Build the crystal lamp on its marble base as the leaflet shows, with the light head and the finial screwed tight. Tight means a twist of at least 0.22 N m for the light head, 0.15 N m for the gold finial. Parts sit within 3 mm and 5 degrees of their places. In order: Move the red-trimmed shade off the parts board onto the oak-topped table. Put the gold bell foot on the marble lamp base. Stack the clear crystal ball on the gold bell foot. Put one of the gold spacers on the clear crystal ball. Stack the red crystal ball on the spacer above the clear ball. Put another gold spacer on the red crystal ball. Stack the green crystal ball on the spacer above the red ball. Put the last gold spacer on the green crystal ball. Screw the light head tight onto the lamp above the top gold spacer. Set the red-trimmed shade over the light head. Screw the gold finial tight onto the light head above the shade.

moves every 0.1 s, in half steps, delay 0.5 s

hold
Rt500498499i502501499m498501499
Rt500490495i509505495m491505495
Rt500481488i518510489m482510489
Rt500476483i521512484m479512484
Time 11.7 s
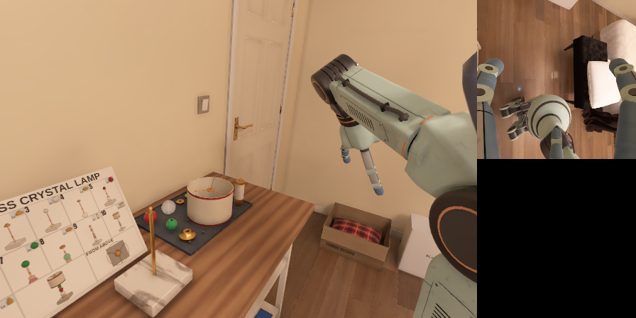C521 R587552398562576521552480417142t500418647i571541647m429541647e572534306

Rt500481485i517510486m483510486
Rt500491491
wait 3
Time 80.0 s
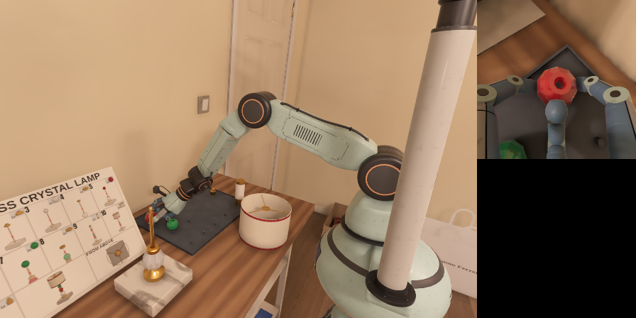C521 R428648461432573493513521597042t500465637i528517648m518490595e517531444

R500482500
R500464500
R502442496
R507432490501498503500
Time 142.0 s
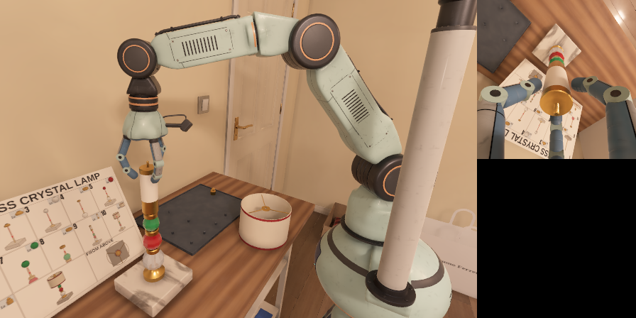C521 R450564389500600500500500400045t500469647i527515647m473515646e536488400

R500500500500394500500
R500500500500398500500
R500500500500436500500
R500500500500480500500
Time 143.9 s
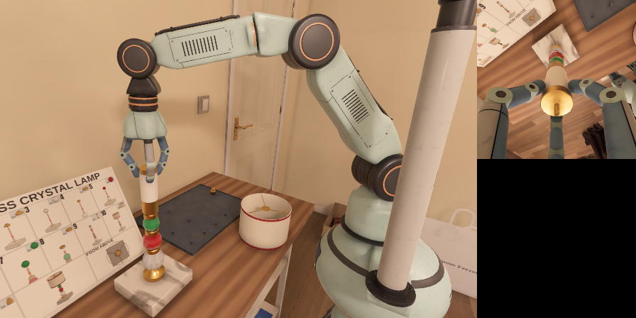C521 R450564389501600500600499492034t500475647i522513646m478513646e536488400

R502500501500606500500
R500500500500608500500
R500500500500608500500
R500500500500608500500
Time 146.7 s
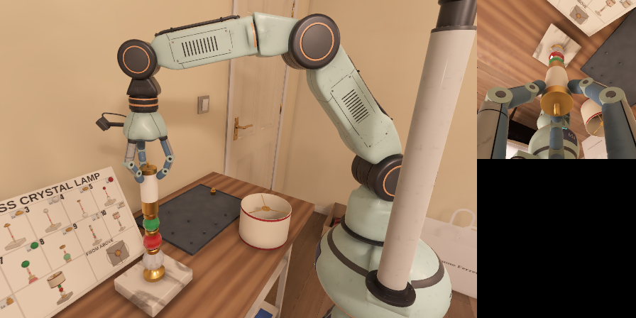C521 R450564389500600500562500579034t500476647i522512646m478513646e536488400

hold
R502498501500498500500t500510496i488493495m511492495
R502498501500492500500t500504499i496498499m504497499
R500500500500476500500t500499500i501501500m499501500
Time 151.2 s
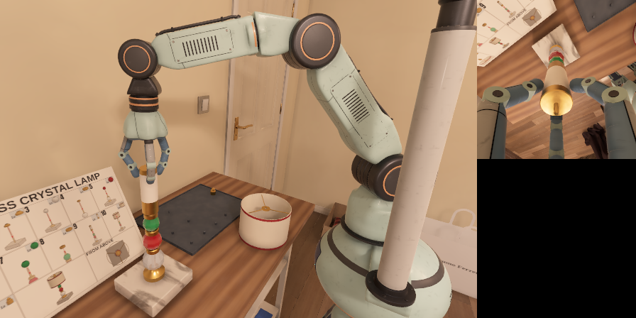C521 R450564389500600500600500492037t500474647i523513647m477513647e536488400

R502500501500504500500
R502500501500522500500
R500500500500546500500i484492493
R500500500500574500500
R500500500500596500500
R500500500500604500500
R500500500500608500500
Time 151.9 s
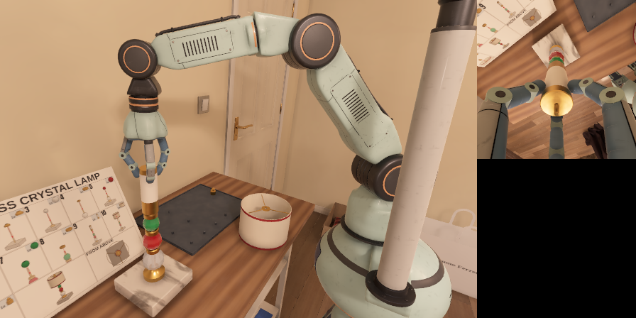C521 R450564389500600500599500485034t500475647i522512646m479513646e536488400

R500500500500606500500
R500500500500610500500
R500500500500610500500
R500500500500608500500
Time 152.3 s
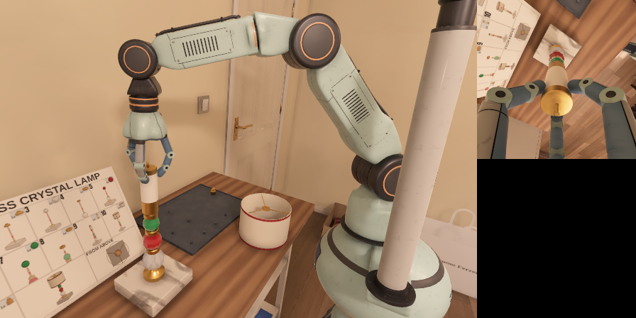C521 R450564389500600500569500427034t500475647i522512646m479513646e536488400

R500500500500608500500
R500500500500608500500
R500500500500606500500
R500500500500608500500
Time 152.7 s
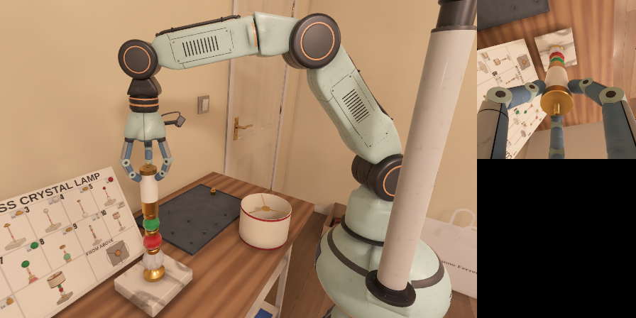C521 R450564389500600500505500400034t500475647i522512646m479513646e536488400

R500500500500608500500
R500500500499606502500
R500500500499608502500
R500500500500608500500
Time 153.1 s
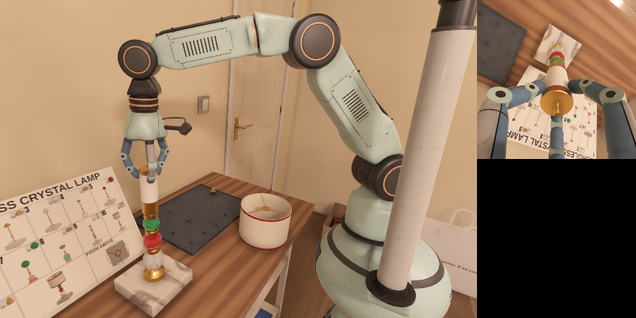C521 R450564389500600500431500428034t500475647i522512646m479513646e536488400

R500500500500608500500
R500500500500608500500
R500500500500606500500m515489492
R500500500500608500500
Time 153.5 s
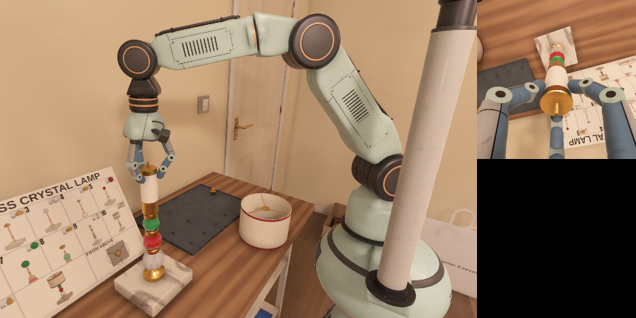C521 R450564389500600500400500509034t500475647i522512646m479513646e536488400

R500500500499608502500
R500500500499608502500
R500500500500606500500
R500500500500606500500
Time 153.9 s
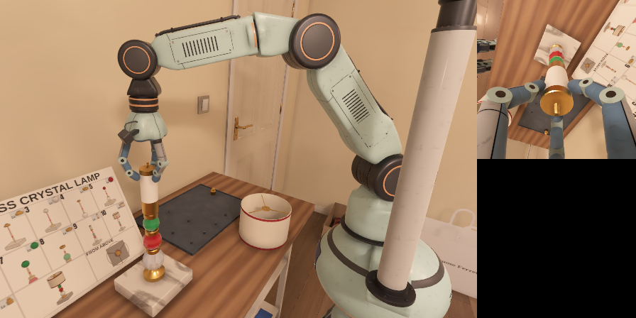C521 R450564389501600500439500579034t500475647i522512646m479513646e536488400

R500500500500608500500
R500500500500608500500
R500500500500606500500
R500500500500602500500
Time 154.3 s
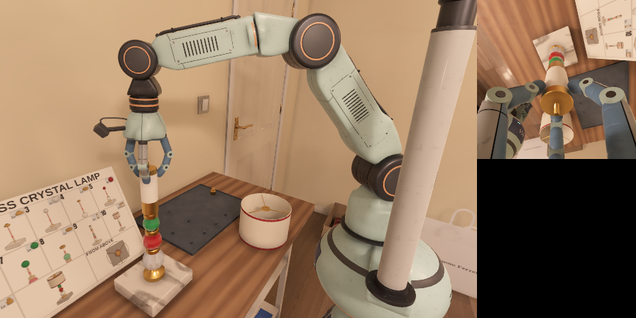C521 R450564389500600500515500599034t500475647i522513646m478513646e536488400

R500500500500562500500
hold
hold
R500500500500500500500
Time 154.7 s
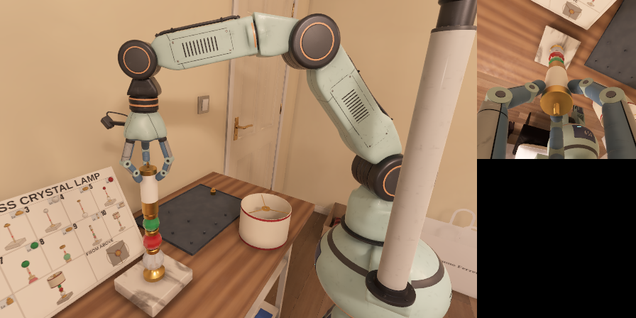C521 R450564389500600500582500557034t500475647i522513646m478513646e536488400

hold
Rt500510496i488494495m512492494
R500500500500498500500t500503499i496498499m504497499
R500500500500492500500t500499500i501501500m499500500
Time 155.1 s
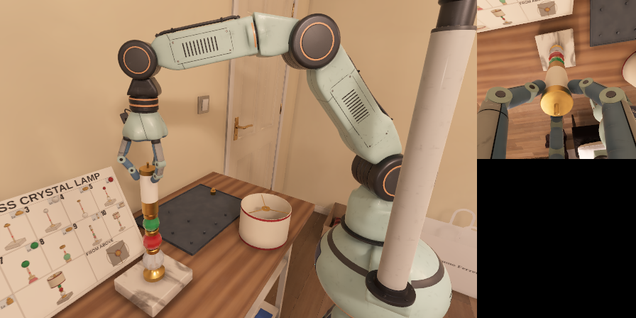C521 R450565389500600500595500532034t500475647i522513646m478513646e536488400

R500500500500478500500t500497500i503501500m497502500
R500500500500458500500t500496500i504502500m496503500
R500500500500428500500
R502500501500404500500t500497500
R500500500500396500500
R500500500500392500500
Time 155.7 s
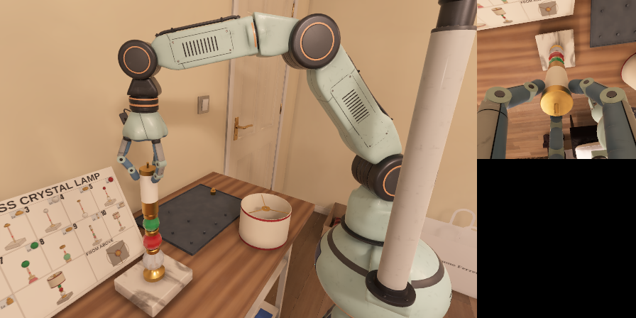C521 R450564389500600500590500543039t500472647i524514646m476514647e536488400

R500500500500394500500
R500500500500392500500
R500500500500394500500
R500500500500392500500
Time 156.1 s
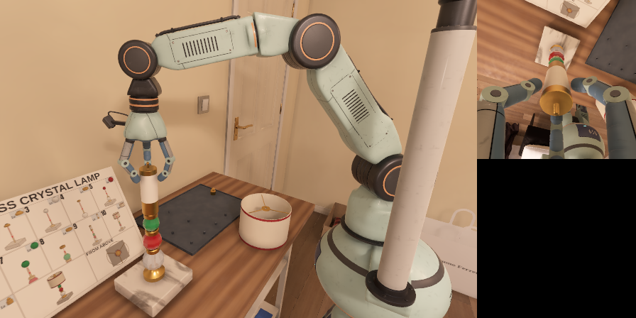C521 R450564389500600500540500592046t500469647i527515646m473516647e536488400

R500500500500392500500
R500500500500394500500
R500500500500392500500
R500500500500392500500
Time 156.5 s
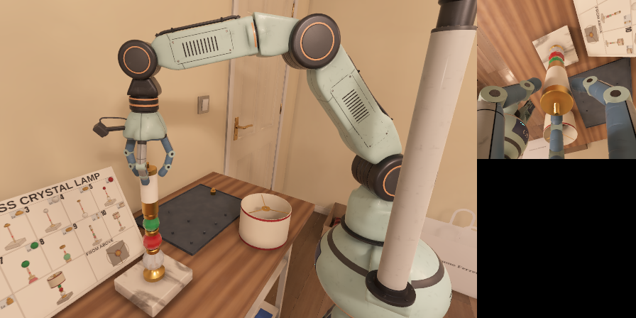C521 R450564389500600500470500596046t500469647i527515647m473516647e536488400

R500500500500394500500
R500500500500396500500
R500500500500392500500
R500500500500392500500
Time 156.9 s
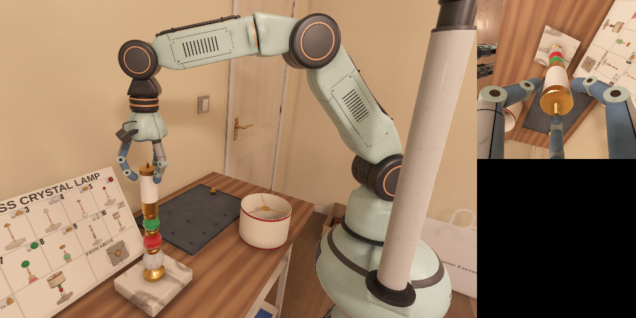C521 R450564389500600500406500534046t500469647i527515647m473516647e536488400

R500500500501392498500
R500500500501394498500
R500502500500394500500
R500500500500392500500
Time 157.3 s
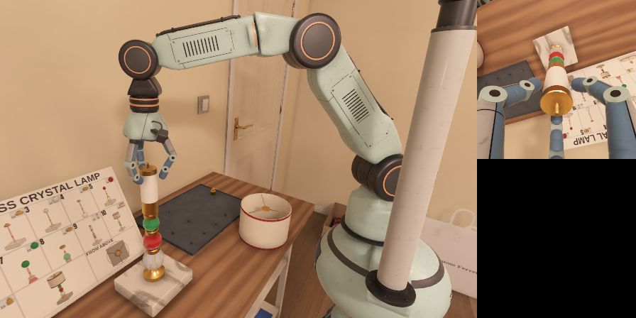C521 R450564389500600500410500456046t500469647i527515647m473516647e536487400

R500500500500394500500
R500500500500392500500
R500500500500392500500
R500500500500392500500
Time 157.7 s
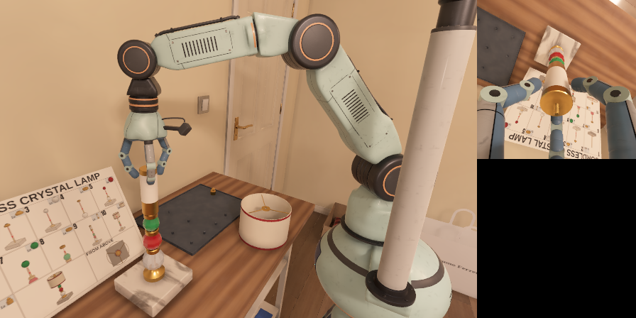C521 R450565389500600500470500405046t500469647i527515647m473516647e536488400

R500500500500394500500
R500500500500394500500
R500500500500394500500
R500500500499400502500
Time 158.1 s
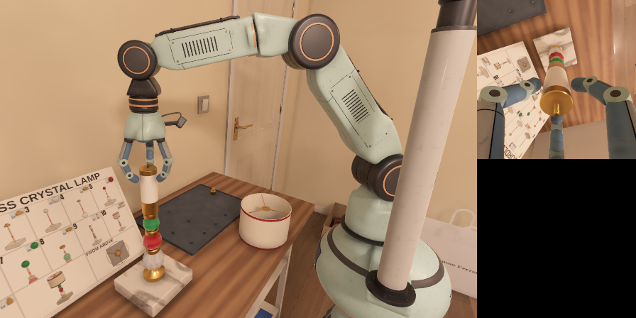C521 R450565389501600500549500413046t500469647i527515647m473516647e536488400

R500500500499438502500
R500500500500478500500
R500500500
hold
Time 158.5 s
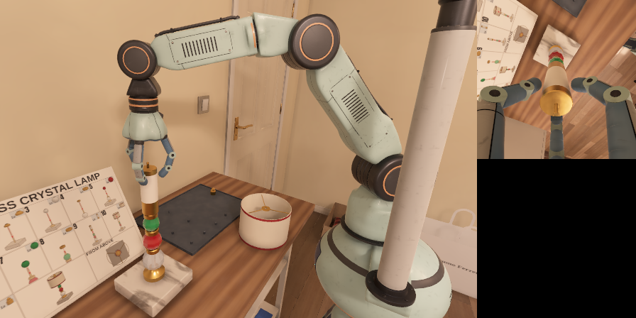C521 R450565389501600500594499466046t500469647i527515647m473516647e536488400

Rt500506500i496498500m505497500
hold
Rt500506500i496498500m505497500
Rt500501500i496498500m505497500
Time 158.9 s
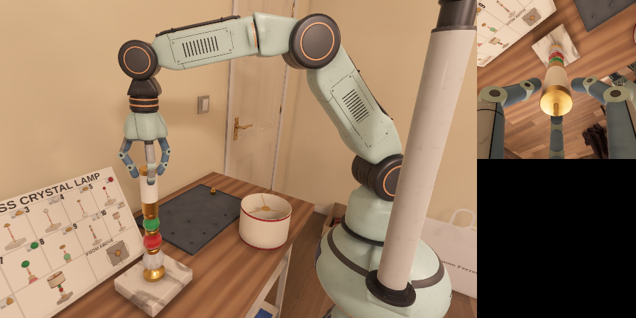C521 R450565389500600500600500492046t500469647i527515647m473516647e536488400

Rt500502499i499500500m501499499
Rt500507498i494496498m507495497
Rt500512495i488493494m513492493
Rt500515494i483490492m518490491
R500500500500504500500
